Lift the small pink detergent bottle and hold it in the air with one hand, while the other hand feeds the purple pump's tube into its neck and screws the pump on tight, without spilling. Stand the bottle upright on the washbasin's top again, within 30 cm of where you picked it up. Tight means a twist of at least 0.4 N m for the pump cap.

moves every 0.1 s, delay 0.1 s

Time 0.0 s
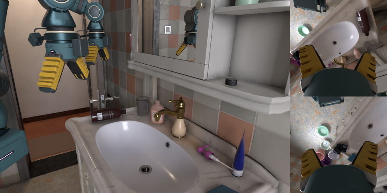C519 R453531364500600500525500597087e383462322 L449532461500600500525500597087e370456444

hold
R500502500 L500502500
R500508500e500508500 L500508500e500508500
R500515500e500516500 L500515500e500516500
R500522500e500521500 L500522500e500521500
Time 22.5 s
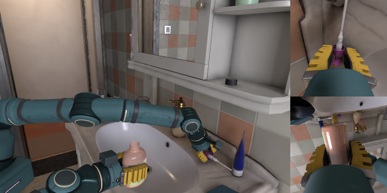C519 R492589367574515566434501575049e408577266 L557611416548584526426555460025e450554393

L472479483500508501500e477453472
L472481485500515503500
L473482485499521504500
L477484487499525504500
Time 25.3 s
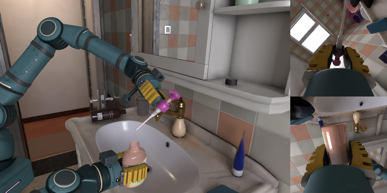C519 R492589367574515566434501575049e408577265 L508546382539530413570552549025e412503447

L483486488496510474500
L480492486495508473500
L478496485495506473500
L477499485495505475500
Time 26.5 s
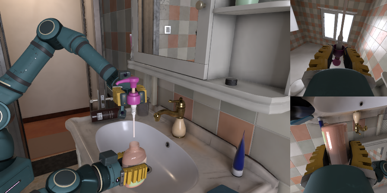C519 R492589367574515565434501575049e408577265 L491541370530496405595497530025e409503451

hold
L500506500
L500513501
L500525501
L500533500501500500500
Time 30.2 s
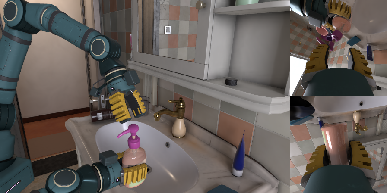C519 R492589367574515565434501575049e408577265 L490553372538586465550514586046e399489425

L502495489516484517505
L502499489516484517500
L503502489516484517508
L503504488515485517500
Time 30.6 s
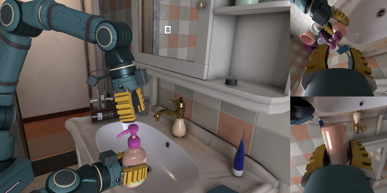C519 R492589367574515565434501575049e408577265 L492551368520598493526502597046e407492409

L503505488514486516500
L502504491511490512500
L501503495507491507500
L500502499504484502500
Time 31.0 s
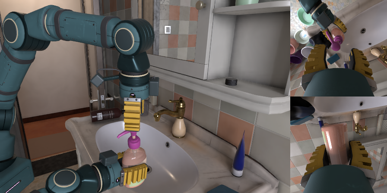C519 R492589367574515565434500575049e408577265 L493552363496599515507485599055e419504392

L500501500502475498500
L500500499502465494500
L500500500503458492500
L499500500503455492500
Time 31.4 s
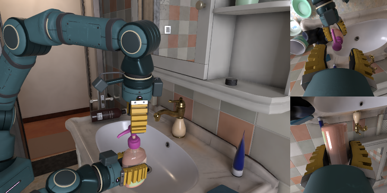C519 R492589367574515565434501575049e408577265 L493552363494598517465482592055e419505389

L500500500502458493500
L500500500501472495500
L500500500501487498500
L500500500500496499500
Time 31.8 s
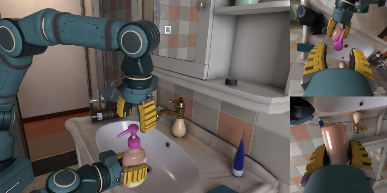C519 R492589367574515565434501575049e408577265 L493552363494598517424484563055e418505386

hold
hold
L499500500501500500500
L499501498503500498500
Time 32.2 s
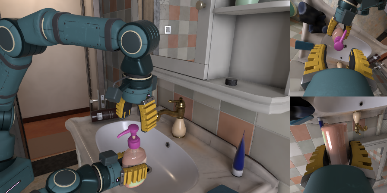C519 R492589367574515565434501575049e408577265 L493552363494598517423485562055e418504386

L498502497505499496494
L497507496507498495500
L496513498507498495490
L498523503505498497500
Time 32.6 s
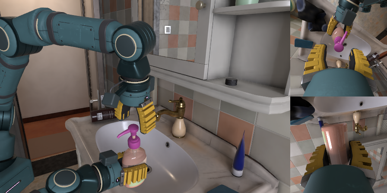C519 R492588367574515566434501575049e408577265 L492554362499597524421484559054e415504383

L499529507502499499496
L500528508
L500523507
L500515505
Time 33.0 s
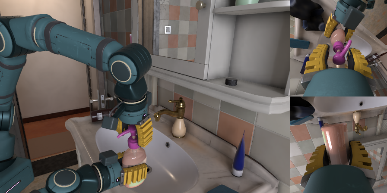C519 R492589367574515565434501575049e408577265 L492565364500596527420484558045e415504383

L500511503
hold
hold
hold
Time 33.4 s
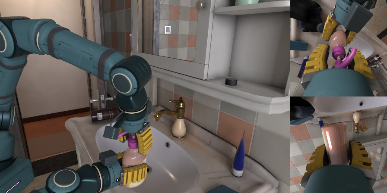C519 R492589367574515565434501575049e408577265 L492569365500596527420484558045e415504383

L500500500500500500460
L500500500500500500460
L500500500500500500460
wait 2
L500500500500500500466
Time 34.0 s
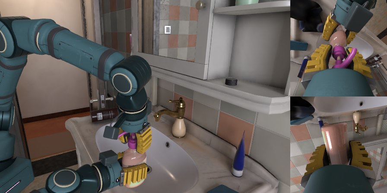C519 R492589367574515565434500575049e408577265 L492569365500596527420484558031e415504383

hold
hold
hold
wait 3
L500501501497497499500
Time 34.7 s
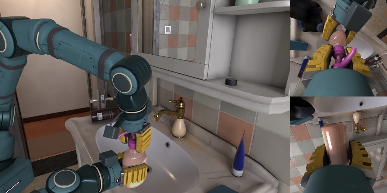C519 R492589367574515565434500575049e408577265 L492569365500596527420484558029e415504383

L499501503494494498500
L499502504492491498500
L499502504492489498500
L500502503493485498500
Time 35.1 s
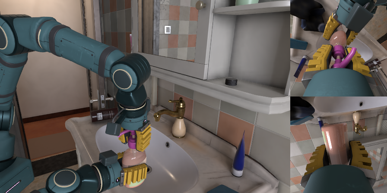C519 R492589367574515566434501575049e408577266 L492569366500598519414490551029e414502387

L500503503493480497500
L500503502494475497500
R500498499 L499503501495471498500e497499496
L499503500495470499500
